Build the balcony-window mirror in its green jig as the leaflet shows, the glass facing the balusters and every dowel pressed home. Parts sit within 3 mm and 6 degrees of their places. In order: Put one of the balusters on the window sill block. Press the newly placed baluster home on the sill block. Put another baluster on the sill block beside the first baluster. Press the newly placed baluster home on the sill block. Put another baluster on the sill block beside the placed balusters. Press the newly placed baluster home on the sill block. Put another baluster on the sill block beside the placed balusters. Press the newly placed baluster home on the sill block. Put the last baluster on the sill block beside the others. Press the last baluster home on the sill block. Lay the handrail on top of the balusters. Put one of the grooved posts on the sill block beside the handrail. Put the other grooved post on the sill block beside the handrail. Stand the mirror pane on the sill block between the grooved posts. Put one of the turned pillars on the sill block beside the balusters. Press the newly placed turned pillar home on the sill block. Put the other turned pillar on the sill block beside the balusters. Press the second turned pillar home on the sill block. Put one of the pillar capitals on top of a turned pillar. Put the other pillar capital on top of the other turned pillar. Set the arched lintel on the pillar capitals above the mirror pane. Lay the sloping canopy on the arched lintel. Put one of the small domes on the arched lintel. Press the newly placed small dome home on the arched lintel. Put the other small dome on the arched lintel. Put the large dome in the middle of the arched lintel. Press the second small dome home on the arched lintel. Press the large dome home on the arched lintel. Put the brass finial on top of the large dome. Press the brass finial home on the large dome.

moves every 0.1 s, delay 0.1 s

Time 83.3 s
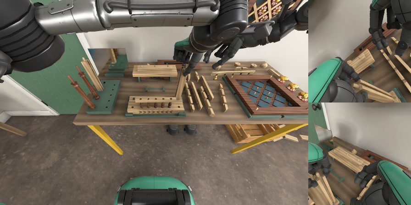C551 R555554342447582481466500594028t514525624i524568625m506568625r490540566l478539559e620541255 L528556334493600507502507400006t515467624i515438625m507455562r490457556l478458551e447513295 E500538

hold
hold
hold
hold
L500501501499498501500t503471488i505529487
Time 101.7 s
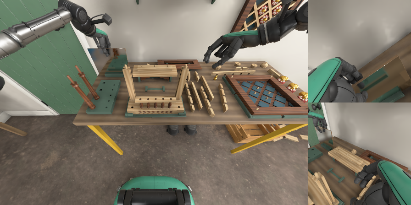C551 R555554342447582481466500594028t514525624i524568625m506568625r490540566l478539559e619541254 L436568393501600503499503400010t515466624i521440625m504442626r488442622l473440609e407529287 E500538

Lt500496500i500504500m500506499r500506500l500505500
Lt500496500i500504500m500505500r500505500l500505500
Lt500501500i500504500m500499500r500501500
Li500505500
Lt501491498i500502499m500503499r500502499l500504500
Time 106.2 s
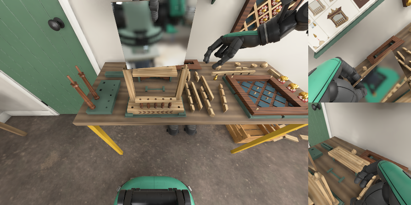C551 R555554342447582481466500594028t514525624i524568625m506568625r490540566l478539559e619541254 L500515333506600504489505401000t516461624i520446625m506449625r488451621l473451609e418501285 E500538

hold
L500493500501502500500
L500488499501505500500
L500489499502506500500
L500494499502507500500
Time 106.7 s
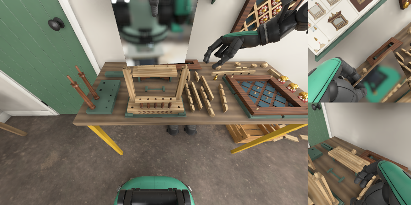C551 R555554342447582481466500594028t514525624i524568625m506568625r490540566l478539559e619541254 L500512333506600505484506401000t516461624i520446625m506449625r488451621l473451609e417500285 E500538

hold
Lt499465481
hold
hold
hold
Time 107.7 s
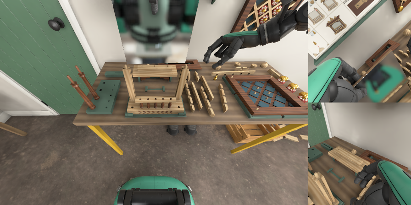C551 R555554342447582481466500594028t514525624i524568625m506568625r490540566l478539559e619541254 L500512333506600506479507402000t516461624i520446625m506449625r488451621l473451609e416501284 E500538

Lt498466481m499512493
hold
L500502499501500500500
L499506499502500500500
L499507499
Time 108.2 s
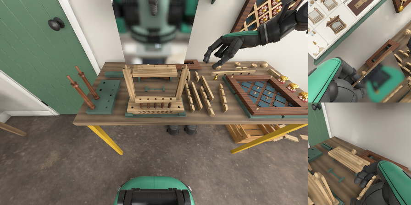C551 R555554342447582481466500594028t514525624i524568625m506568625r490540566l478539559e619541254 L500513333506600507479508403000t515461624i520446625m501449625r488451621l473451609e416501284 E500538

L499505499
hold
L500500500
hold
hold
L501499499501500498500t499466482i500522489m504513493
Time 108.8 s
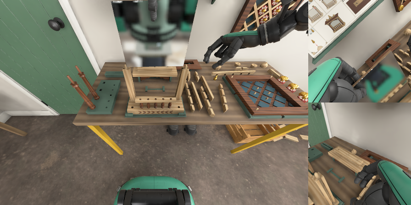C551 R555554342447582481466500594028t514525624i524568625m506568625r490540566l478539559e619541254 L499515333506599508479509403000t515461624i520446625m501449625r488451621l473451609e415503285 E500538

L501499498501499498500
L501500498
L500501499500500499500
L500502500
L499502500
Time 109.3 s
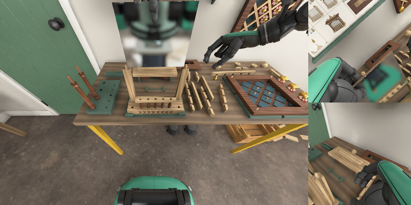C551 R555554342447582481466500594028t514525624i524568625m506568625r490540566l478539559e619541254 L500516333509599509480510403000t515461624i520446625m501449625r488451621l473451609e414503285 E500538

L498502499
L498501499
L499501499500500501500
L501501499500500502500
L503502500500500502500t498465481i499521489m504513492r500501500
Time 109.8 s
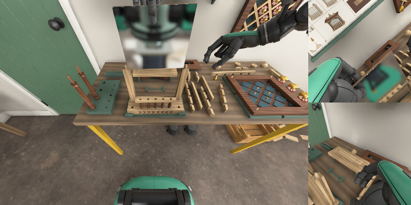C551 R555554342447582481466500594028t514525624i524568625m506568625r490540566l478539559e619541254 L499517333509599509480510403000t515461624i520446625m501449625r488451621l473451609e413504285 E500538

L503502500500500502500e504496500
L502502499e502496499
Li498520490
hold
hold
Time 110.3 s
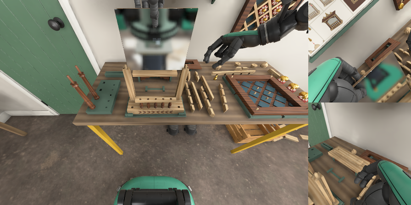C551 R555554342447582481466500594028t514525624i524568625m506568625r490540566l478539559e619541254 L500518333506599509480510402000t515461624i520446625m502449625r487451622l473451609e415503285 E500538

L501507500t498466481i499521489
L501515500
L501521500
L500524500499499500500
L500528500i498520490
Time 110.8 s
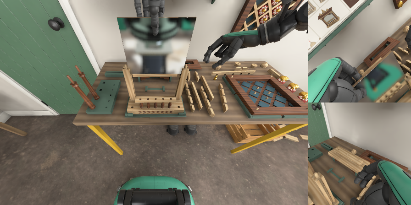C551 R555554342447582481466500594028t514525624i524568625m506568625r490540566l478539559e619541254 L501526333506599509480510402000t515461624i522446625m502449625r487451622l473451609e413506286 E500538

L500532500
L500534500e494511501
L500535499i500521489
L500534499
L500533499
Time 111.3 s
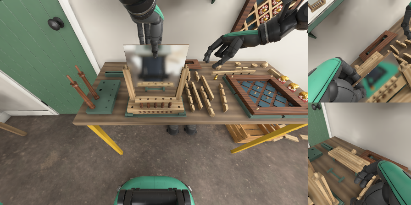C551 R555554342447582481466500594028t514525624i524568625m506568625r490540566l478539559e619541254 L501541333506600508481509402000t514461624i519446625m502449625r487451622l473451609e411512286 E500538

L500530499
L500526500
L500518500
L500511499
L500506499t497466481m503514491
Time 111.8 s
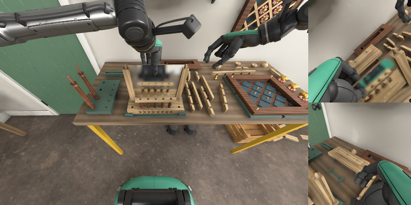C551 R555554342447582481466500594028t514525624i524568625m506568625r490540566l478539559e619541254 L501557334506600508481509402000t514461624i520446625m502449625r487451622l473451609e410519288 E500538

L500505500
hold
Lm501512493
hold
hold
Lt498482493i500511496m501506497
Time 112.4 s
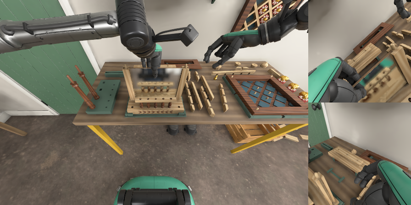C551 R555554342447582481466500594028t514525624i524568625m506568625r490540566l478539559e619541254 L501559334506600508481509402000t514461624i520446625m504449625r487451622l473451609e410520288 E500538

L500498499t501500500i500501500m501500500r500501500
Lt500501500i500499500m500499500r500499500l500499500
Lt499501500i500499500m500499500r500498500l500498500
Lt499501499i500498499m500498499r500497500l500497500
Lt499502499i500498499m500497499r500496500l500496500
Lt500508500i500491500m500490500r500489500l499488500
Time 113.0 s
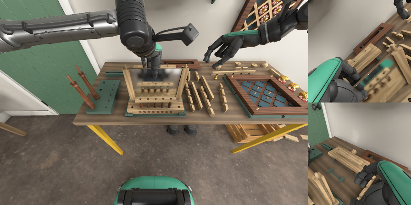C551 R555554342447582481466500594028t514525624i524568625m506568625r490540566l478539559e619541254 L501559334506600508481509402005t514465624i520443625m504446624r487448622l473448609e410520288 E500538

Lt500509500i501490501m500488501r500484500l499488500
Lt501506501i501493501r500488500
Ll500492500
L500499500
L500492500e501493499
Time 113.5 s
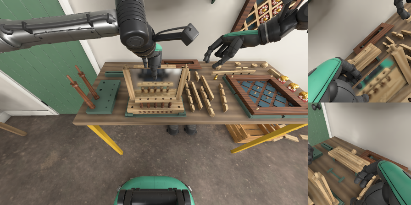C551 R555554342447582481466500594028t514525624i524568625m506568625r490540566l478539559e619541254 L501559334506600508481509402024t515473625i521434626m504434625r487433622l473433609e410520288 E500538

L500483500
L500476499
L500475499
L500480500
L500486500
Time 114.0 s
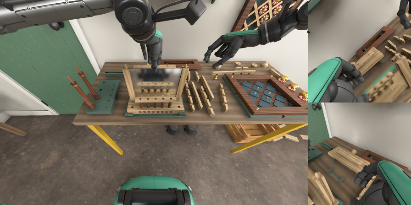C551 R555554342447582481466500594028t514525624i524568625m506568625r490540566l478539559e619541254 L501548333506600508481509402024t515473625i521434626m504434625r487433622l473431609e410515287 E500538

L500492500
hold
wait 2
Lt500501500i500498500
Lt500508501i500489502m500506496r500504498l500501500
Lt499522502i497475502m501519479r501518486l502511496
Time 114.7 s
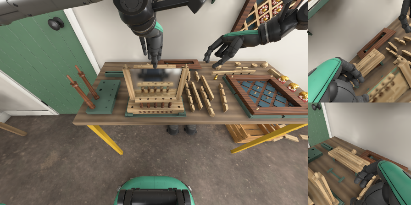C551 R555554342447582481466500594028t514525624i524568625m506568625r490540566l478539559e619541254 L501546333506600508481509402025t515473625i521433626m504434625r487433622l473431609e411514287 E500538

Lt500532499i495470499m501521463r502527467l505524482
Lt500530497i498474497m500513458r502520457l506527465
Li498482496m500504475r502509464l504517460
Li497492498m501501490r501501482
Lm501500495
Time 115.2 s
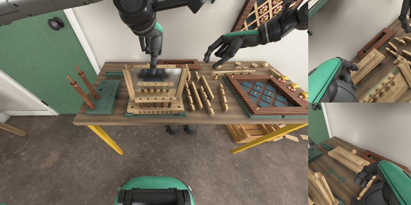C551 R555554342447582481466500594028t514525624i524568625m506568625r490540566l478539559e619541254 L501546333506600508481509402071t515511623i517395624m506456578r490461571l479462565e411514287 E500538

Lr500500498
L494500500500502501500t500491501i499503501r500499496l500499496
L483500500501506501500t500486501i500508501
L469500501501510501500t500486501i500512501e468507482
L456500502500514501500t500488500i500512500e459509473
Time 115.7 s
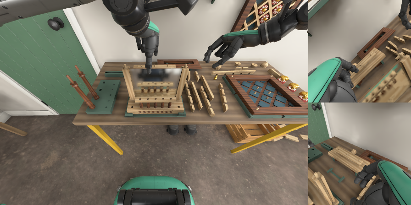C551 R555554342446582481466500594028t514525624i524568625m506568625r490540566l478539559e619541254 L496547334505600509475510404056t515501624i515403626m507456574r490460567l479461560e407515286 E500538

L448500503500517502500t500488500i500510500
L445500503501518502500t500487500i500511500
L445501503501518502500t500488500i500511500
L445500504500518502500t500490500i500511500
L445500504500518502500t500501500i500502500
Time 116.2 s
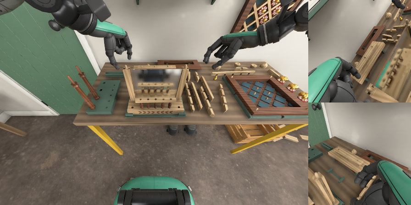C551 R555554342447582481466500594028t514525624i524568625m506568625r490540566l478539559e619541254 L469547336504600509447509416029t515482625i515421626m507456574r490460566l479461559e386523269 E500538

L445500503501518502500t501488498i501514498m500500498r500500498l500500499
L445500503501518502500t500499500i500505500m499500500r499500500l500500501
L445500503500518503500i500501500l500500501
L449501503500517503500t500502501i500498501m500500501r500500501e493501485
L457501503501515502500
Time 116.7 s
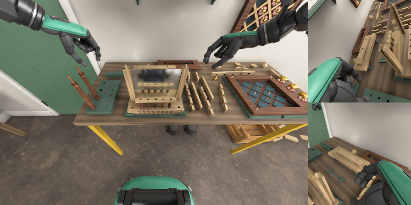C551 R555554342447582481466500594028t514525624i524568625m506568625r490540566l478539559e620541254 L440548338503600509422508437021t515478624i515429625m506456574r490460566l479461560e377528254 E500538

L466500502501512501500t500499500
L476500501500508501500
L485500501500505501500
L494500501
hold
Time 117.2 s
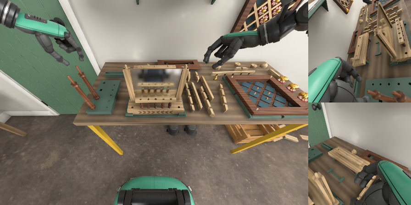C551 R555554342447582481466500594028t514525624i524568625m506568625r490540566l478539559e619541254 L426548339503600509413507451020t515477625i516429626m506456574r490460566l479461560e375528251 E500538

hold
hold
L500506499500499501500
L499514498
L499518498
L500519499
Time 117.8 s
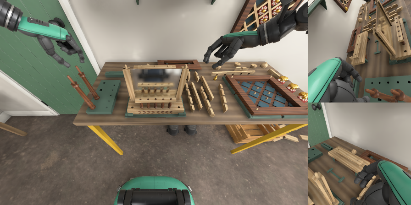C551 R555554342447582481466500594028t514525624i524568625m506568625r490540566l478539559e619541254 L426552338502600509413506450020t515477625i516429626m506456574r490460566l479461560e375530250 E500538

L500519499
L500518500
L500515500
L500511500t500497500i500504500
L500507499t500494500i500507500
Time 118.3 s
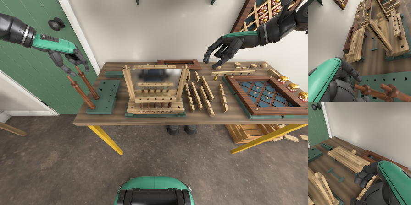C551 R555554342447582481466500594028t514525624i524568625m506568625r490540566l478539559e619541254 L426560338502600509413506450020t515477625i516429626m506456574r490460566l479461560e374531249 E500538

L499503499i500507500
Lt500495500i500507500
L500500500t500495500i500507500
Lt500495500i501507500
Lt500497499i500505498l500500499
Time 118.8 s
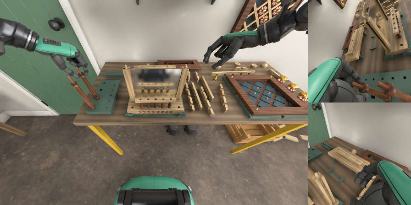C551 R555554342447582481466500594028t514525624i524568625m506568625r490540566l478539559e619541254 L426562338502600509413506450008t515471625i515438627m506456574r490460566l479461560e374532248 E500538

Lt500492497i501509496m500500498r500499498l500500498
Lt501487496i502513495m500500497r500500497l501500497
L500498500t501486496m500500497r500500497
L500488500t501486496i502513496m500500497r500500497l501499497
L501477500m500500497r500500497
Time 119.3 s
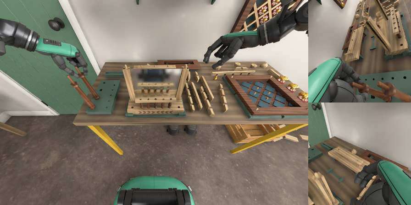C551 R555554342447582481466500594028t514525624i524568625m506568625r490540566l478539559e619541254 L426562338502600509413506450007t515470624i516440625m506456571r490460563l479461557e374531248 E500538

L503473499t502486496i503514495m500500497r500500497l500500498
L506474497m500500497r500500497l500500498
L511478495t502485496i502514495m500500497l500500498
L517482492m500500497r500499497l500499498
L524487489e500493500
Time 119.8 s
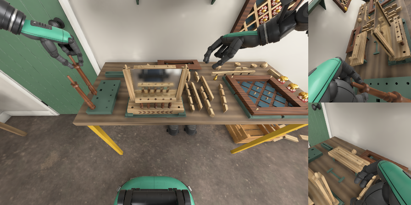C551 R555554342447582481466500594028t514525624i524568625m506568625r490540566l478539559e619541254 L428550337502600509413506450007t515470624i517440626m507456567r490460559l479460554e375530250 E500538

L531490485m500500497l500499498
L539490482r499499499
L545490479
L548489478
L548489478m500499499r500499499l500499499
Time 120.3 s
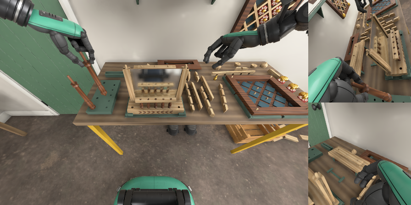C551 R555554342447582481466500594028t514525624i524568625m506568625r490540566l478539559e619541254 L446544329501600509413506450007t515470624i516440625m507456563r490459557l478459551e376527253 E500538

L549490481
L550489483e514487523
L551489486
L552489488
L553489492
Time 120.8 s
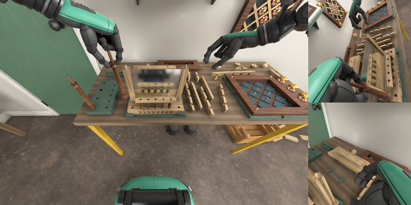C551 R555554342447582481466500594028t514525624i524568625m506568625r490540566l478539559e619541254 L472539319501600509414506450007t515470624i516440625m507455562r490458556l478458550e383522264 E500538

L553488496500500500500e533482533
L553489499e536479530
L552489502
L551489504
L550490505
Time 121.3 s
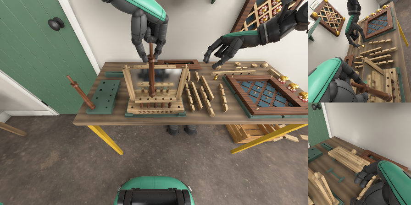C551 R555554342447582481466500594028t514525624i524568625m506568625r490540566l478539559e619541254 L503532317501600509413505450007t515470624i516440625m507455562r490458556l478458550e405511283 E500538

L546495505
L540501505e534490512
L531509505e524497509
L523515504e517502507
L516523502
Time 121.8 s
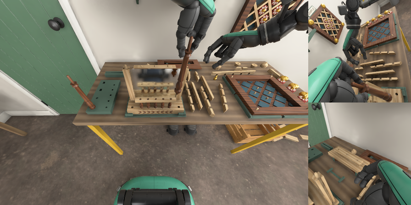C551 R555554342447582481466500594028t514525624i524568625m506568625r490540566l478539559e619541254 L523532319501600508413505450007t515470624i516440625m507455562r490458556l478458550e420507289 E500538

L510529501
L505533500
L502533500
L500526499
L499517499
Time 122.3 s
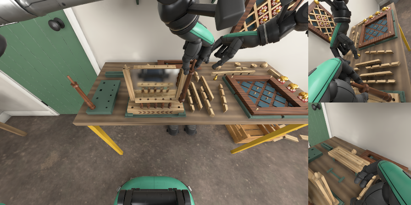C551 R555554342447582481466500594028t514525624i524568625m506568625r490540566l478539559e619541254 L528548320501600509413505450007t515470624i516440625m507455562r490458556l478458550e423513292 E500538

L499509499
hold
hold
hold
L500500501
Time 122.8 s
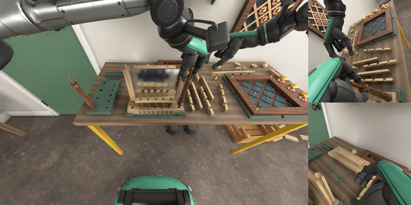C551 R555554342447582481466500594028t514525624i524568625m506568625r490540566l478539559e619541254 L528552320502600509413506450007t515470624i516440625m507455562r490458556l478458550e422515292 E500538

L500501504498500501500
L500502505497500501500
L500503503
L500504501499500500500
L500504500
